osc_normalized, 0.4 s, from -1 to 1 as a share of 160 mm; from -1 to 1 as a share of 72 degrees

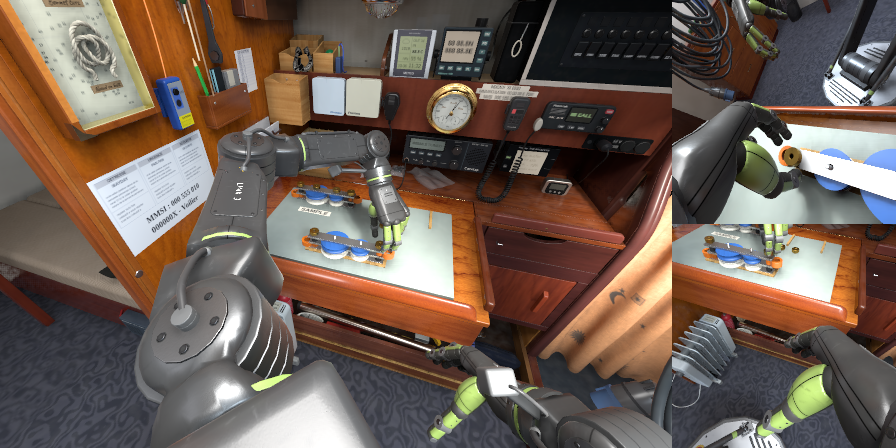R 282 141 63, -42 30 -86, 73 67 -12, 96, tips 15 -12 123, 21 106 124, 4 106 125, -13 107 122, -28 104 102. L 412 446 82, 1 -1 -100, 13 99 0, 40, tips 15 -19 124, 24 -74 125, 6 -74 125, -10 -40 66, -21 -39 60. Base. Head 59 38. Camera 65 77 527, 40 67 -62, 86 -51 0

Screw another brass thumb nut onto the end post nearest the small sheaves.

[0.000, 0.000, 0.000, 0.000, 0.000, 0.000, -1.00, 0.000, 0.000, 0.000, 0.000, 0.000, 0.000, 0.000, 0.000, 0.000, 0.000, 0.000, 0.000, 0.000, 0.000, 0.000, 0.000, -0.005, 0.023, -0.001, 0.001, 0.021, 0.16, 0.000, 0.000, 0.000, 0.000, 0.000, 0.000, 0.000, 0.000, 0.000, 0.000, 0.000, 0.000, 0.000, 0.000, 0.000, 0.000, 0.000, 0.000, 0.000, 0.000]
